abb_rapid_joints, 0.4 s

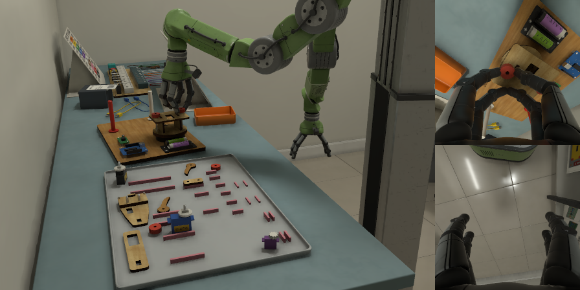R joints 92 -14 25 45 162 66 62, 70 -458 601, 0 0 -100, 99 13 0, 126, tips 18 -74 147, 18 74 147, -18 74 147, -18 -74 147. L joints -28 25 13 71 133 129 38, 548 -54 926, 9 -4 -100, 56 83 1, 18, tips 19 16 146, 18 -17 146, -18 -6 142, -18 6 142. Torso joints 789. Base. Camera 313 1284 1314, 8 -93 -36, -100 -7 -3
T_ROB_R: MoveAbsJ [92.4,-13.7,24.6,45.1,162.2,65.8,62.1], vmax, fine, tool0;
T_ROB_R: g_MoveTo 126.1;
T_ROB_R: Set_thumb [18.4,-73.9,146.7];
T_ROB_R: Set_index [18.4,73.7,146.7];
T_ROB_R: Set_middle [-18.4,73.7,146.7];
T_ROB_R: Set_ring [-18.4,-73.7,146.7];
T_ROB_L: MoveAbsJ [-28.2,25.3,13.0,70.5,133.4,129.3,37.8], vmax, fine, tool0;
T_ROB_L: g_MoveTo 17.7;
T_ROB_L: Set_thumb [18.9,16.3,145.5];
T_ROB_L: Set_index [18.4,-17.4,145.7];
T_ROB_L: Set_middle [-18.4,-6.2,142.2];
T_ROB_L: Set_ring [-18.4,5.7,142.2];
Set_torso [788.5];
Set_base [0.0,0.0,0.0];

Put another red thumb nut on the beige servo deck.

T_ROB_R: MoveAbsJ [92.4,-13.7,24.7,45.1,162.2,65.8,62.1], vmax, fine, tool0;
T_ROB_R: Set_thumb [18.4,-73.8,146.7];
T_ROB_R: Set_index [18.4,73.6,146.7];
T_ROB_R: Set_middle [-18.4,73.6,146.7];
T_ROB_R: Set_ring [-18.4,-73.6,146.7];
T_ROB_L: MoveAbsJ [-27.4,23.2,18.5,65.7,136.6,131.7,-18.5], vmax, fine, tool0;
T_ROB_L: g_MoveTo 3.0;
T_ROB_L: Set_thumb [18.8,4.7,140.8];
T_ROB_L: Set_index [18.4,1.5,137.9];
T_ROB_L: Set_middle [-18.4,1.3,138.4];
T_ROB_L: Set_ring [-18.4,-1.3,138.7];
